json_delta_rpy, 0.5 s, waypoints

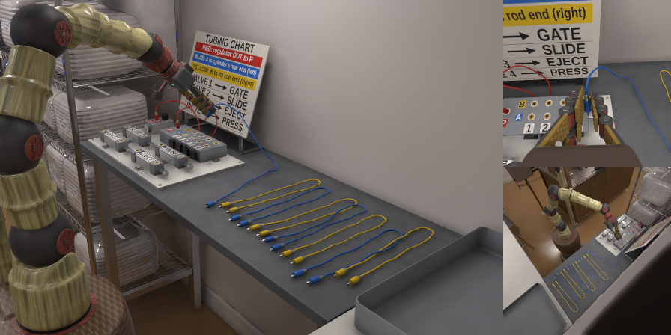R 626 293 187, 69 2 -72, 4 -100 1, 11. Camera -170 -1027 635, 54 75 -39, 81 -59 0

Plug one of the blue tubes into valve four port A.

{"arm": {"position": {"x": 18.3, "y": 30.8, "z": -81.2}, "rotation": {"roll": 0.4, "pitch": -10.8, "yaw": 0.7}, "grip": 0.05}}
